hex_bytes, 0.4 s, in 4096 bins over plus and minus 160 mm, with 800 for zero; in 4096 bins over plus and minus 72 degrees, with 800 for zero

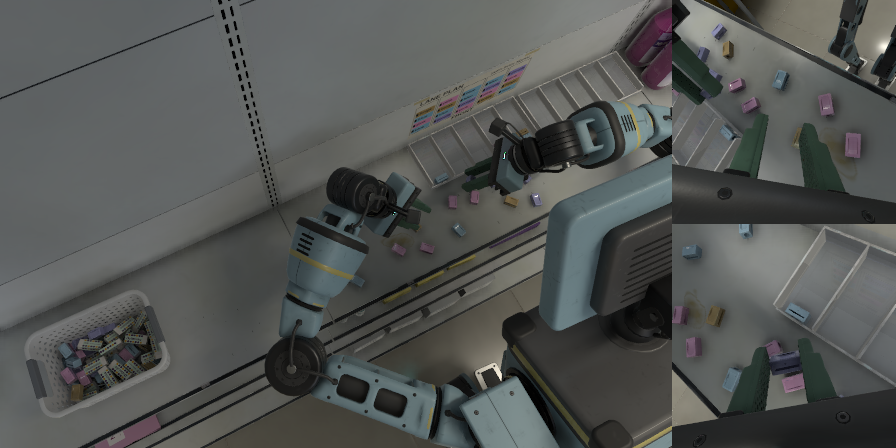R 293 1067 480, -58 82 3, 27 16 95, 28. L 175 1038 386, 66 75 5, -53 51 -68, 31. Base. Camera 2136, 1 94 34, 100 -1 0

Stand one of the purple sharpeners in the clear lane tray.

745CF1713659690ADBCAF7CF9EE771793703305B87800800800
